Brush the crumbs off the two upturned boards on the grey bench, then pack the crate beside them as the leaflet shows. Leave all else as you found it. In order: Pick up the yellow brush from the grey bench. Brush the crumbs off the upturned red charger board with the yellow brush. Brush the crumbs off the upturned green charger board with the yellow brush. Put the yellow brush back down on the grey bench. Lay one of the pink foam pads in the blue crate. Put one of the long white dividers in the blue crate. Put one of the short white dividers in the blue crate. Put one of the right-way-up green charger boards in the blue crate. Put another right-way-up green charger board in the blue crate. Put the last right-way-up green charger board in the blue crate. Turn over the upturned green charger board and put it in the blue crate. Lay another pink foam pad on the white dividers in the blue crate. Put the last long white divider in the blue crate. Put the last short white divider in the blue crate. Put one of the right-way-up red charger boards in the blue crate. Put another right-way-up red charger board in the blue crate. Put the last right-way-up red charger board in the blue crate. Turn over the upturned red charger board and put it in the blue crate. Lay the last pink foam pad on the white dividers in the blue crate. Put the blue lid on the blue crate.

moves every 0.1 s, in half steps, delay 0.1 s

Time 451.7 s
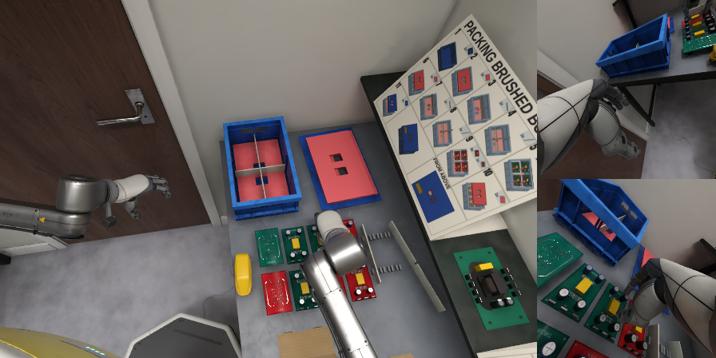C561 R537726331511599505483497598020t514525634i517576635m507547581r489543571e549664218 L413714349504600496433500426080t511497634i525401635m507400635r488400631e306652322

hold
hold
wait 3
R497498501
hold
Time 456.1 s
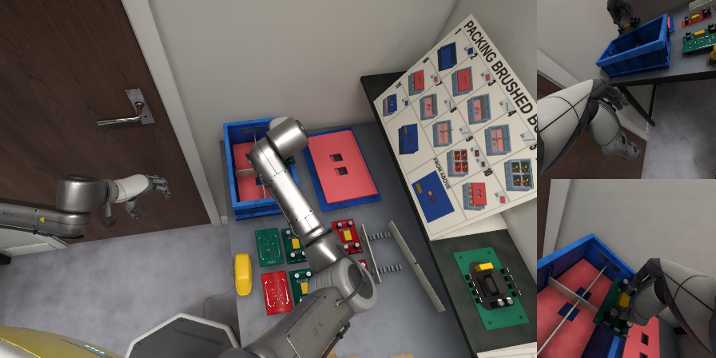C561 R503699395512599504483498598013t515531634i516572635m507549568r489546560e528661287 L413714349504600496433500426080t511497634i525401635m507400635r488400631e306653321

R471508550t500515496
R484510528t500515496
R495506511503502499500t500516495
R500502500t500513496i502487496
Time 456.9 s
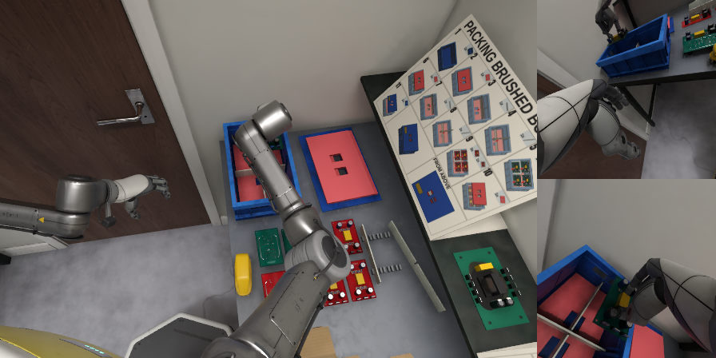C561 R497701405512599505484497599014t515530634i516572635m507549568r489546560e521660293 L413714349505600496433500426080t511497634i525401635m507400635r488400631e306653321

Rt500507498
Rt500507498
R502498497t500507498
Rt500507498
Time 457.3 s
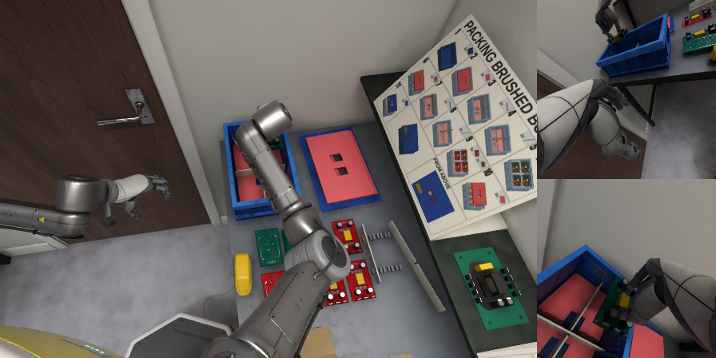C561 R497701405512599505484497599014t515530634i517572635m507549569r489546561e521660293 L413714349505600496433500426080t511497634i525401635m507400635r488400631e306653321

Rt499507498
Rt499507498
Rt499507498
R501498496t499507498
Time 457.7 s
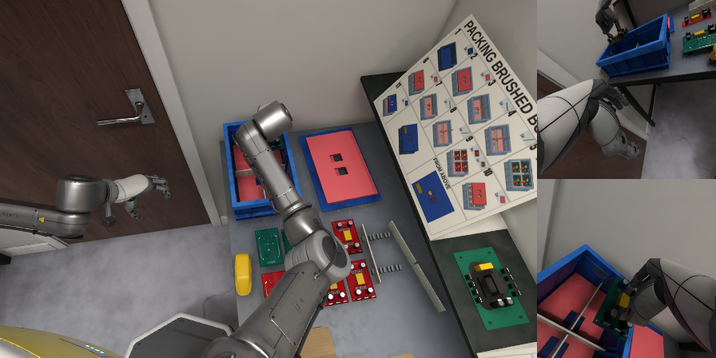C561 R498702405512599505484497599014t515530634i517572635m507549569r489546561e521660293 L413714349505600496433500426080t511497634i525401635m507400635r488400631e306653321

R502504494502502501500t499507498
R503514492504502501500t499507499
R502536494t499507499
R501558496t499507499
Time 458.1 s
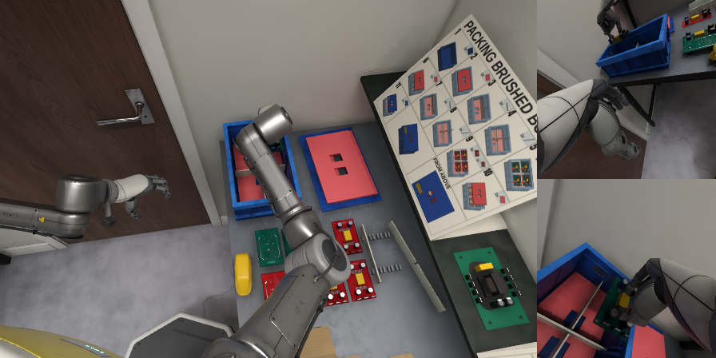C561 R498704405512599507484495599014t515530634i517572635m507549569r489546561e521661292 L413714349505600496433500426080t511497634i525401635m507400635r488400631e306653321

R499578497500502500500t499507498
R499586497t500509498i501492498
R499578497t500511497i501490497
R501564496t500509498i501492498
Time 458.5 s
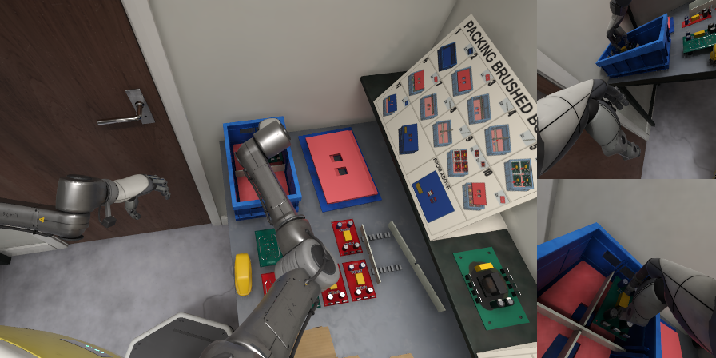C561 R498721404512599506485496599014t515531634i517572635m507549569r489546561e516666291 L413714349505600496433500426080t511497634i525401635m507400635r488400631e306653321

R501540496t500503500i500497500
R499518497t500499500i500501500
Ri500501500
Rt500499500i500501500
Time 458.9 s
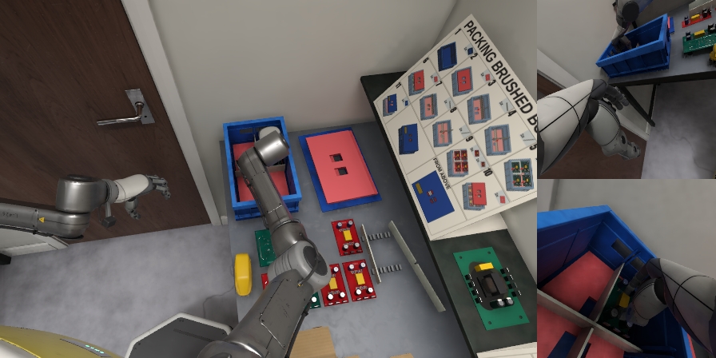C561 R498728404512599506485495599016t515529634i517574635m507549569r489546561e513668290 L413714349505600496433500426080t511497634i525401635m507400635r488400631e306653321

Rt500499500i500501500
hold
R501494496
R501472496t499497500i500501500m500500501r500500501e514488504
R501444498m500499505r500498504
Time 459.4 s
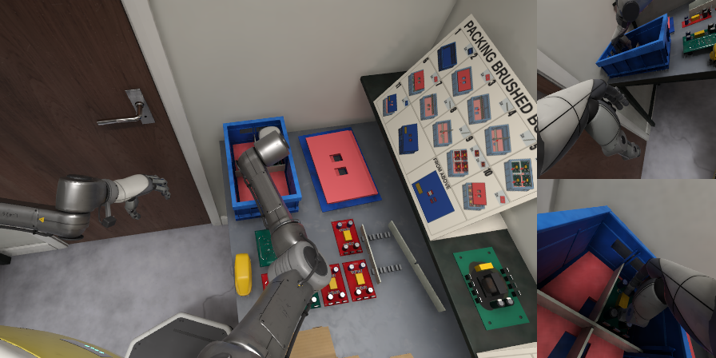C561 R498727404512599507485495599018t515528634i516575635m507549569r489546561e513669290 L413714349505600496433500426080t511497634i525401635m507400635r488400631e306653321

R501416498i500501500m500499506r500498505
R502400494m500499507r500498507
R504396479m500500502r500499506
R512408457497498501500m500500502
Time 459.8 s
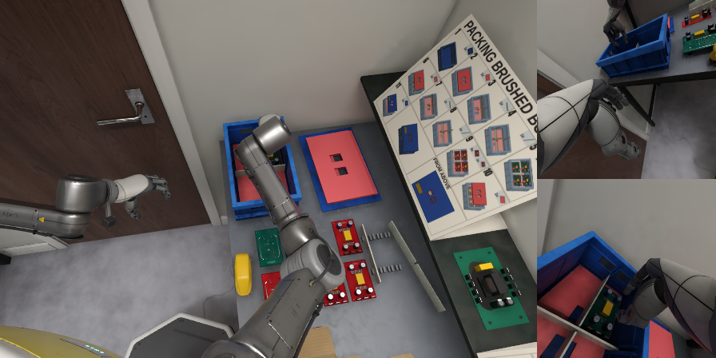C561 R498707403512599507485495599020t514525634i517576635m507547576r489544568e521664290 L413714349505600496433500426080t511497634i525401635m507400635r488400631e306652321

R520442427m500500502r500500503
R526474404
R529494392m500500502
R530498390m500500502e555512414
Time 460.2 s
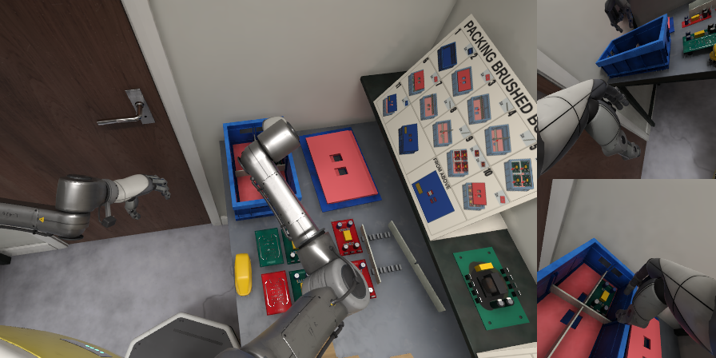C561 R503699385512599507485495599020t514525634i517576635m507547578r489544571e533666276 L413714349505600496433500426080t511497634i525401635m507400635r488400631e306652321

R528500389
R528502389m500500502
R527502391
R528502389496498499500
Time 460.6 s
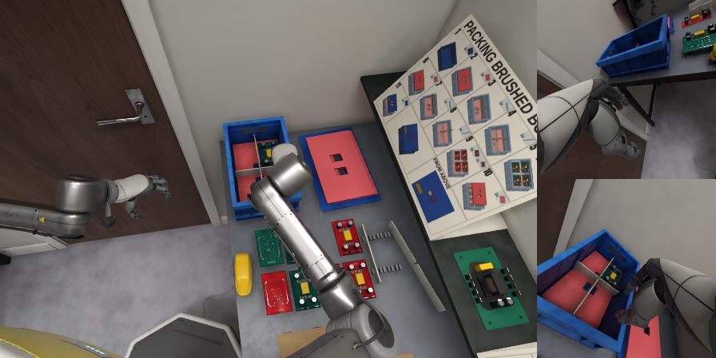C561 R508699363512599507484495599020t514525634i517576635m507547580r489544571e542668255 L413714349505600496433500426080t511497634i525401635m507400635r488400631e306653321

R529510392
R527522395
R523546407
R520570420
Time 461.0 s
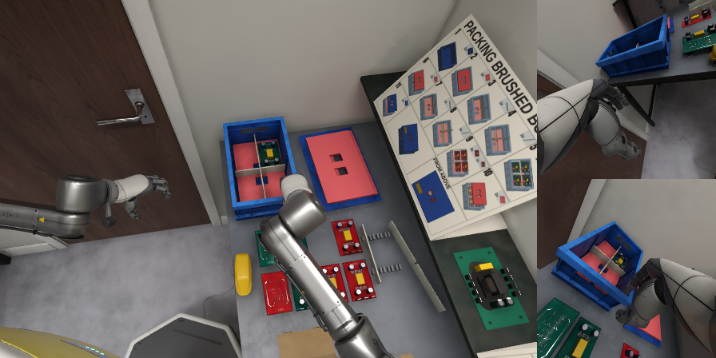C561 R514704342512599506484496599020t514525634i517576635m507547580r489544571e548667234 L413714349505600496433500426080t511497634i525401635m507400635r488400631e306653321

R517586435
R514590447
R508576460
R506554470
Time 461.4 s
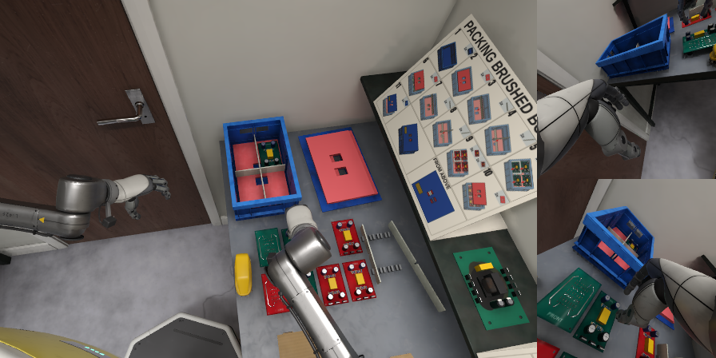C561 R517721330512599505484497599020t514525634i517576635m507547580r489544571e544670220 L413714349505600496433500426080t511497634i525401635m507400635r488400631e306653322

R502528482
R501512491
hold
hold
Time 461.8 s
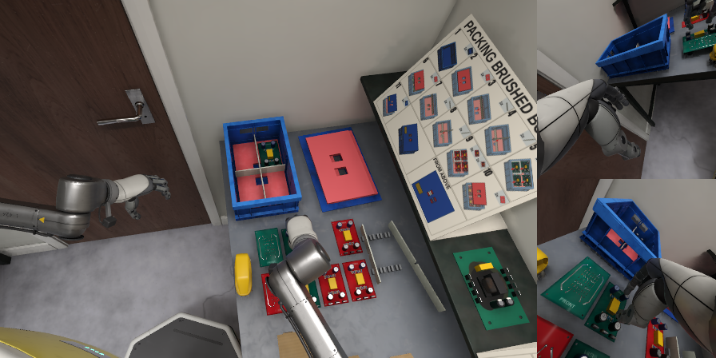C561 R517726328512599505484497599020t514525634i517576635m507547580r489544571e543671217 L413714349504600496433500426080t511497634i525401635m507400635r488400631e306653322

hold
hold
hold
R498498499
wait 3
R498512499
R498526499500498500500
R499532497
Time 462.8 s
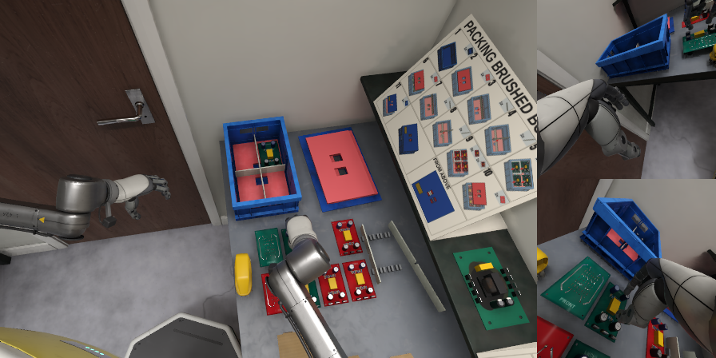C561 R517727328512599505484497599020t514525634i517576635m507547580r489544571e542672217 L413714349504600496433500426080t511497634i525401635m507400635r488400631e306653322

R500528500500500500500t501502500i500498500
R500524500t501506500i500495500
R498516499
Rt500501500i500495500
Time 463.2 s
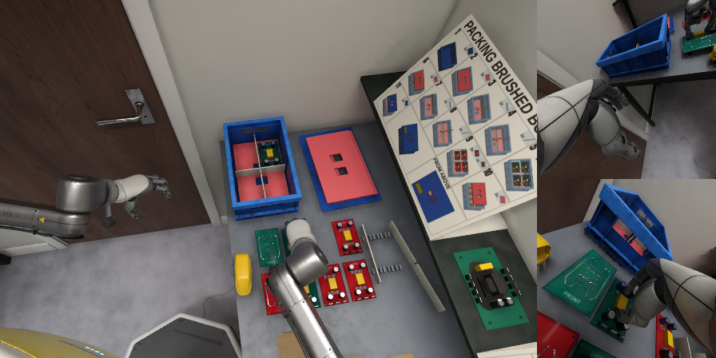C561 R517733328512599505483497599018t515527634i517574636m507547580r489544571e540674217 L413714349504600496433500426080t511497634i525401635m507400635r488400631e306653322

Rt500502499i500498499
Rt501508498i501492498m500500498r500500498
Rt501515496i502486496m500500496r500500497
Rt501517495i502483495r500500497
R499488497t501511497i502489497m500500497r500500497
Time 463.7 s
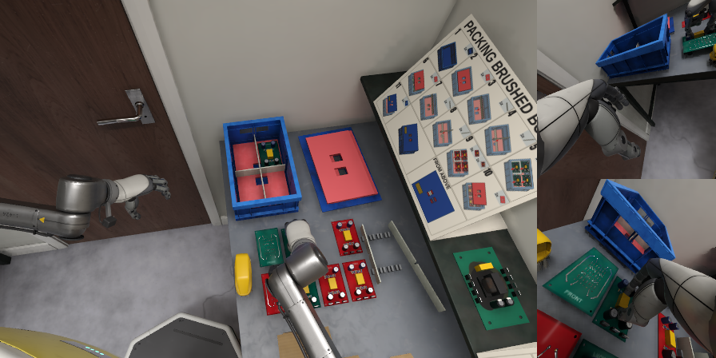C561 R517734328512599505483497599013t515530634i517572635m507547578r489544570e539674217 L413714349504600496433500426080t511497634i525401635m507400635r488400631e306653322

R499474497t500507499i501493499m500500497r500500497
R500458500t500506499m500500497r500500497
R500446500t500507499m500500497r500500497
R498430503t500507498m500500497r500501497
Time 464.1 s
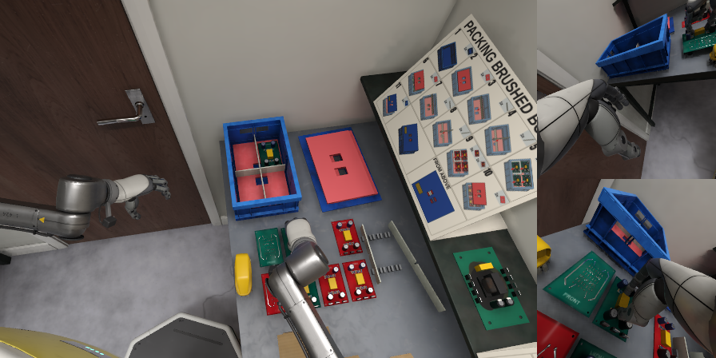C561 R517729328512599505483497599014t515530634i517572636m507547574r489544566e541673217 L413714349504600496433500426080t511497634i525401635m507400635r488400631e306653322

R496418507t500508498m500500497r500501497
R495408511t500509498i501492498m500500497
R493402517t500510498i501491497m500501497r500501498
R486412539t500512497i501489497
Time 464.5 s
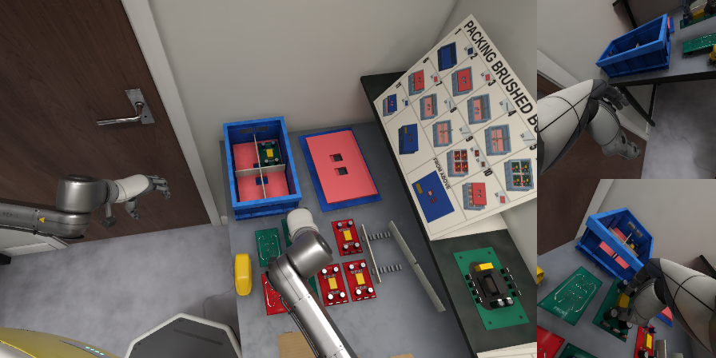C561 R517713330512599505483497599014t515530634i517571636m507547570r489545562e547667220 L413714349504600496433500426080t511497634i525401635m507400635r488400631e306653322

R479432560t501514496i502487496r500501498
R470460581t500512497i501489497m500500499r500501499
R467484593t500507498i501494498
R466496598t500508498i501493498
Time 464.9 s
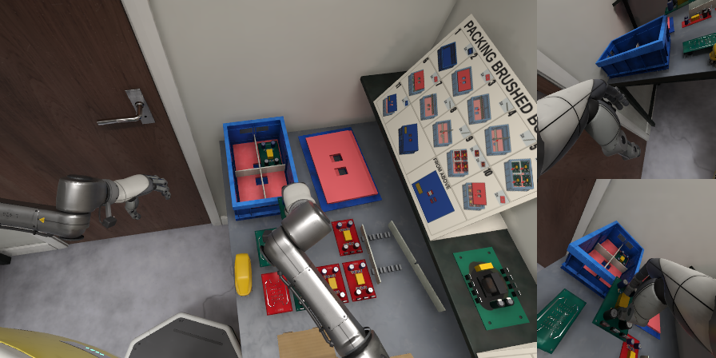C561 R512699344512599505483497599014t515530634i516571635m507548568r489546560e547666242 L413714349504600496433500426080t511497634i525401635m507400635r488400631e306653322

R465498595t500509498i501490498
R466498590t500511497i501488497
R469500583t501513497i502487497
R478506562t501515496i503485496
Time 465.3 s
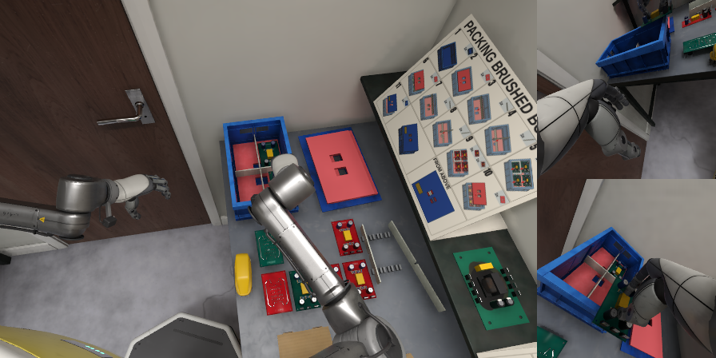C561 R506699364512599504483498599014t515530634i516571635m507548568r489546560e540667261 L413714349504600496433500426080t511497634i525401635m507400635r488400631e306653322

R485512540t501517495i503484495
R492510519t500516495
Rt501516495
R499500497t500514496i501487496
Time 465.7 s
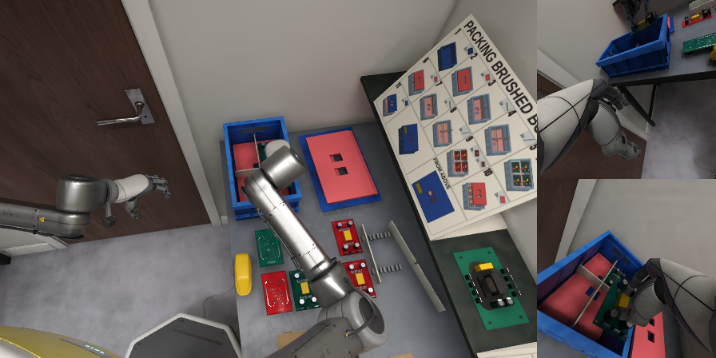C561 R503701372512599505483498599013t515530634i517571635m507548568r489546560e537668266 L413714349505600496433500426080t511497634i525401635m507400635r488400631e306653321

Rt500508498i501492498
Rt500507499i501494499
Rt500507499
R501500498t500507499m500500501
